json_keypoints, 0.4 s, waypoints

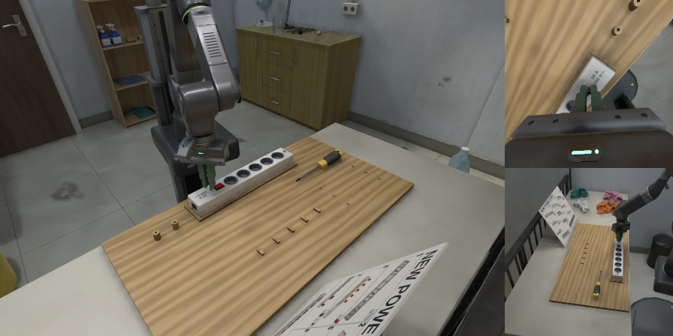R 434 -107 91, 0 0 -100, -66 -75 0, 8. Base. Camera 1012 -306 556, -71 41 -58, 52 86 -3
{"arm": {"points": [434.3, -107.3, 211.2, 443.0, -96.5, 91.2, 424.5, -117.2, 91.2]}, "base": [0.0, 0.0, 0.000]}

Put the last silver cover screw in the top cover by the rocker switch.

{"arm": {"points": [434.0, -107.5, 201.7, 440.3, -99.5, 81.7, 426.8, -114.6, 81.7]}, "base": [-0.1, 0.1, 0.000]}
